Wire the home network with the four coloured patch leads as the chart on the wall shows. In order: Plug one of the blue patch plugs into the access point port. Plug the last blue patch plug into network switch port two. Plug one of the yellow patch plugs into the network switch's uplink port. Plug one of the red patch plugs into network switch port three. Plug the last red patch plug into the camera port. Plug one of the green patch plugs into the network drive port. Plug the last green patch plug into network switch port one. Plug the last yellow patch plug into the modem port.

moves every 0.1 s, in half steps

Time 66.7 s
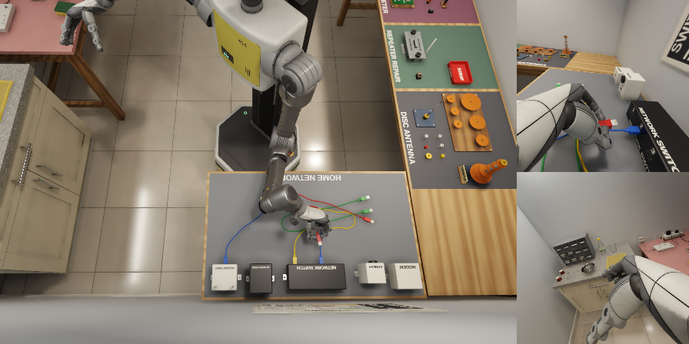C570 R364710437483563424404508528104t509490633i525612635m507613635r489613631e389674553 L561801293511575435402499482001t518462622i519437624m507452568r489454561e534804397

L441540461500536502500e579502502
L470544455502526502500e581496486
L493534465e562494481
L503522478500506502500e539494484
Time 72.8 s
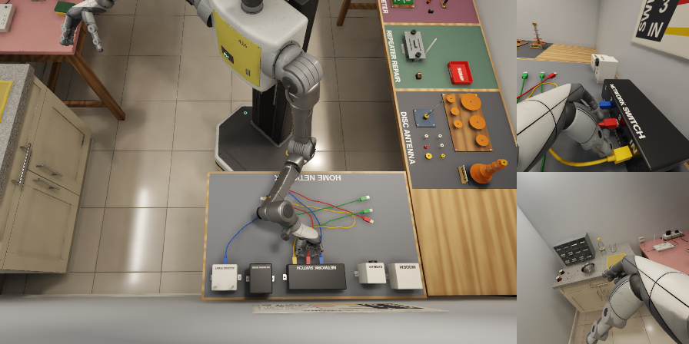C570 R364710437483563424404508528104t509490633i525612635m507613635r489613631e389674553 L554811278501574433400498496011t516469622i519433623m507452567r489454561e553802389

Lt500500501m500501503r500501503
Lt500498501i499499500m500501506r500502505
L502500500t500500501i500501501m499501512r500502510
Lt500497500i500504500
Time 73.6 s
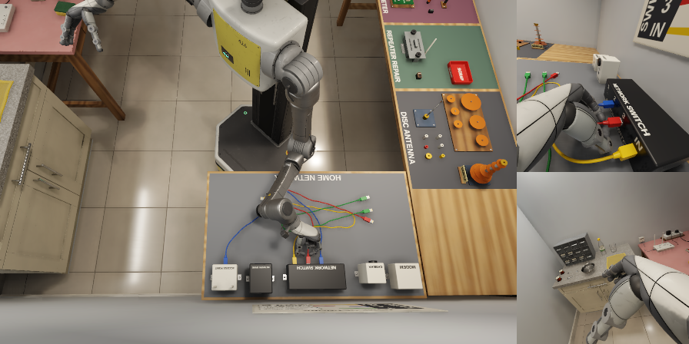C570 R364710437483563424404508528104t509490633i525612635m507613635r489613631e389674553 L554811280501574433400498496003t517465622i519438624m507453580r489456571e553802390

Lt501495500i500501500
Lt501495500
Lt501495500
Lt501494498i501506497
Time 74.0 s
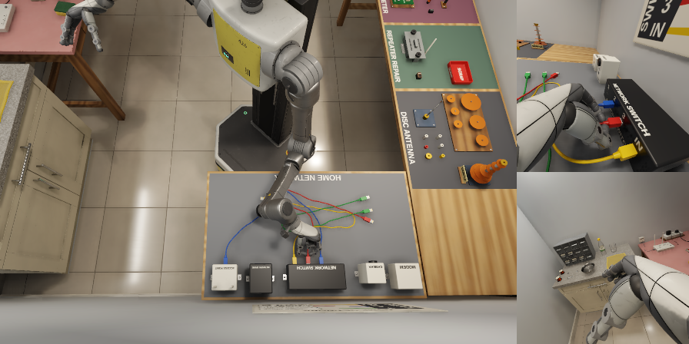C570 R364710437483563424404508528104t509490633i525612635m507613635r489613631e389674553 L554811280501574433400498496000t518459623i519438624m507453580r489456571e553802390

Lt502485493i503517491m500500497r500500497
Lt503477488i505525485
Lt503476488i505524484m500500496r500500497
Lt502481492i504519489m500500497r500500497
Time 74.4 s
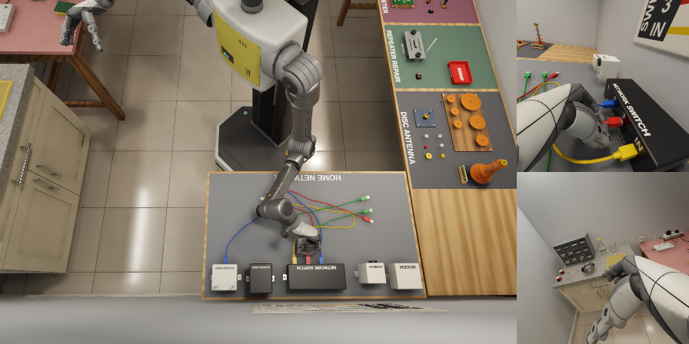C570 R364710437483563424404508528104t509490633i525612635m507613635r489613631e389674553 L554811280501574433400498496000t518458622i519442623m507453577r489456568e553802390

Lt501486494i503515492m500500497r500500497
Lt501485494m500500497r500500497
Lt501485494m500500497r500499497
Lt501485494m500500497r500499497
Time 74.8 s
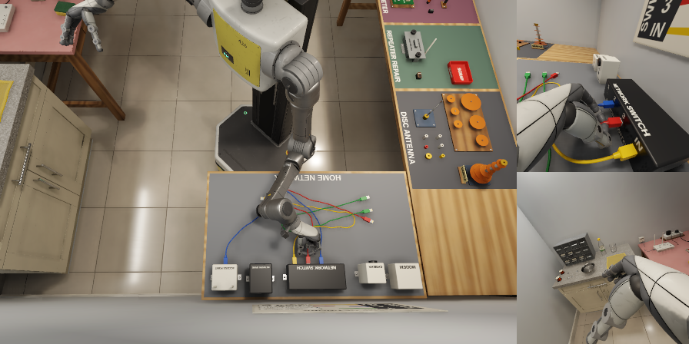C570 R364710437483563424404508528104t509490633i525612635m507613635r489613631e389674553 L554811280501574433400498496000t518458622i519441624m507453573r489456565e553802390

Lt501485493m500500497r500499497
Lt501485493m500500497r500499497
Lt501485493m500499497
Lt501485493r500499499
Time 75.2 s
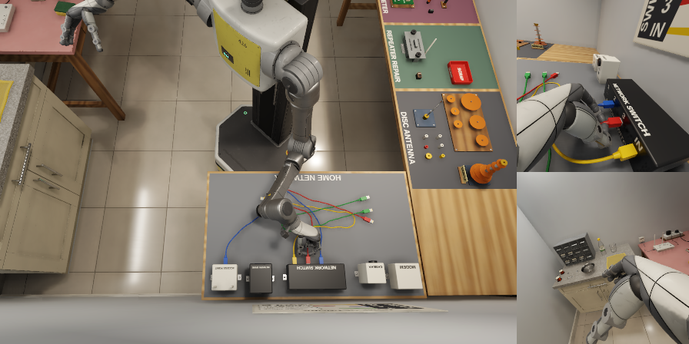C570 R364710437483563424404508528104t509490633i525612635m507613635r489613631e389674553 L554811280501574433400498496000t518458622i519441624m507452569r489454561e553802390

L501500492t501485494
L502500484t501485494m500499499
L501498480t502483493i504517490
L502500476t502480491i504520488
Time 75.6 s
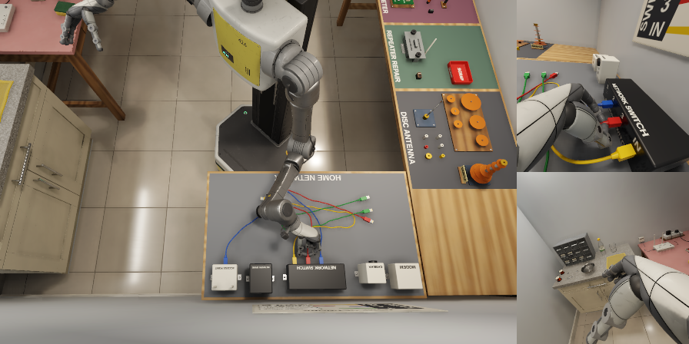C570 R364710437483563424404508528104t509490633i525612635m507613635r489613631e389674553 L554811279502574433400498495000t518458621i519442623m507451568r489454561e553802389

L502500474t503477489i505522485
L502498472t503474488i506524484
L503498468t503471486i506527481e504494474
L503498466t504468484i507529479
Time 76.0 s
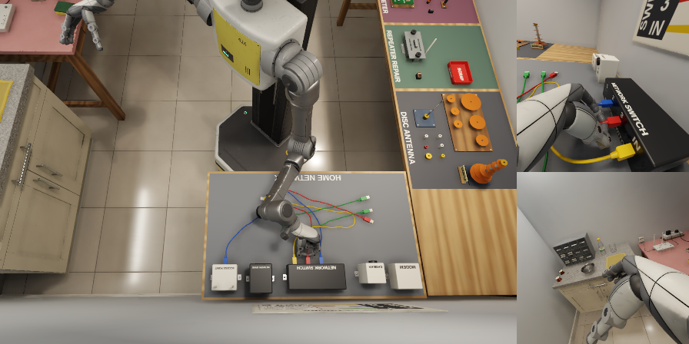C570 R364710438483563424404508528104t509490633i525612635m507613635r489613631e389674553 L554812278502574433400498495000t518458620i520442622m507451568r489454561e553802389

L503496464t504468485
L502496462t504468485
Lt504469485
Lt504469486
Lt504469486
Lt504469486
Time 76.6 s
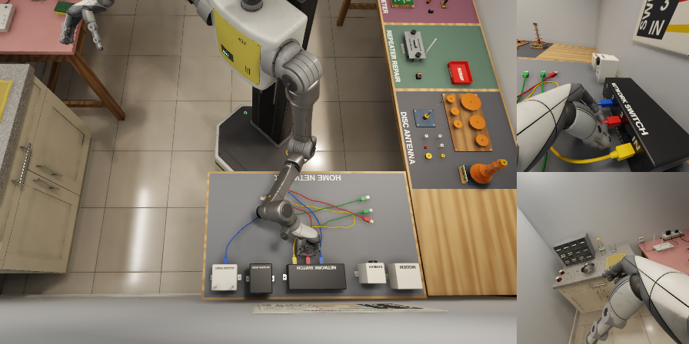C570 R364710438483563424404508528104t509490633i525612635m507613635r489613631e389674552 L554812278502574433400498496000t519458619i520442622m507451567r489454561e554802388

L501504494500500500500t504469486
Lt504469486
Lt504470485
Lt503471486
